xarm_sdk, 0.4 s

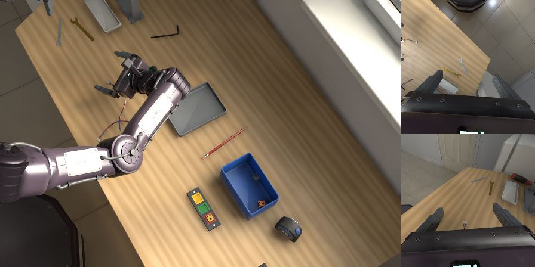R 567 -188 783, 17 86 -48, 98 -9 18, 110. L 611 64 923, 0 0 -100, 0 100 0, 110. Camera -141 -678 2323, 38 10 -92, 37 -93 5
right.set_servo_cartesian([567.2, -187.5, 782.6, 160.0, -59.0, 102.0])
right.set_gripper_position(850)
left.set_servo_cartesian([610.9, 63.8, 923.0, 179.8, -0.2, 180.0])
left.set_gripper_position(850)

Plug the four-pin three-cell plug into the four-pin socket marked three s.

right.set_servo_cartesian([566.8, -186.9, 751.6, 160.0, -58.9, 102.1])
left.set_servo_cartesian([610.3, 63.6, 893.2, 179.9, 0.0, 180.0])
